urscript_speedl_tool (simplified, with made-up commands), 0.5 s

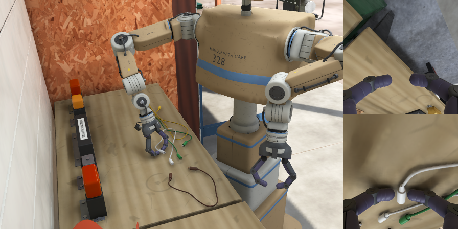R -98 832 1206, 28 93 -22, 61 0 79, 17, tips 0 -17 130, 0 17 130. L 253 715 824, -10 95 -29, 95 0 -31, 24, tips 0 21 130, 0 -20 131. Base. Camera 1631, -3 48 88, 100 6 0

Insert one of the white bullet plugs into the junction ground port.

right: speedl(in_tool([0.000, 0.000, 0.000, 0.00, 0.00, 0.00]), a=5)
right: rq_move(244)
right: set_thumb([0.000, 0.007, -0.001])
right: set_index([0.000, -0.014, -0.003])
left: speedl(in_tool([0.000, 0.000, 0.000, 0.00, 0.00, 0.00]), a=5)
left: rq_move(206)
left: set_thumb([0.000, 0.000, 0.000])
left: set_index([0.000, 0.000, 0.000])
set_base([0.000, 0.000, 0.000])
